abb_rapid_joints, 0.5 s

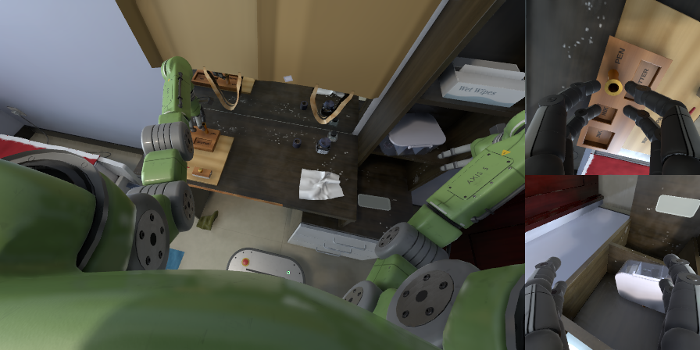R joints 32 -8 72 69 129 125 -1, 512 -504 295, 39 -39 -84, -11 88 -46, 126, tips 18 -74 147, 18 74 147, -18 74 147, -18 -74 147. L joints 22 33 39 19 36 -111 32, 608 412 91, 0 0 -100, -95 -31 0, 30, tips 18 23 147, 18 -23 147, -18 -23 146, -18 23 147. Torso joints 705. Base. Camera 95 14 772, 44 10 -89, 22 -98 0
T_ROB_R: MoveAbsJ [32.3,-7.7,71.7,69.1,129.3,124.9,-1.1], vmax, fine, tool0;
T_ROB_R: g_MoveTo 126.1;
T_ROB_R: Set_thumb [18.4,-73.9,146.7];
T_ROB_R: Set_index [18.4,73.7,146.7];
T_ROB_R: Set_middle [-18.4,73.6,146.7];
T_ROB_R: Set_ring [-18.4,-73.7,146.7];
T_ROB_L: MoveAbsJ [22.2,32.6,39.5,19.3,36.1,-111.2,31.9], vmax, fine, tool0;
T_ROB_L: g_MoveTo 29.6;
T_ROB_L: Set_thumb [18.2,22.7,146.7];
T_ROB_L: Set_index [18.4,-23.0,146.8];
T_ROB_L: Set_middle [-18.4,-23.1,146.5];
T_ROB_L: Set_ring [-18.4,23.1,146.5];
Set_torso [705.3];
Set_base [0.0,0.0,0.0];

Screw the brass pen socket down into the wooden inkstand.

T_ROB_L: MoveAbsJ [21.1,26.1,53.2,9.7,34.2,-107.8,96.4], vmax, fine, tool0;
T_ROB_L: g_MoveTo 29.9;
T_ROB_L: Set_thumb [18.1,22.5,146.7];
T_ROB_L: Set_index [18.4,-23.1,146.7];
T_ROB_L: Set_middle [-18.4,-23.0,146.5];
T_ROB_L: Set_ring [-18.4,23.5,146.6];
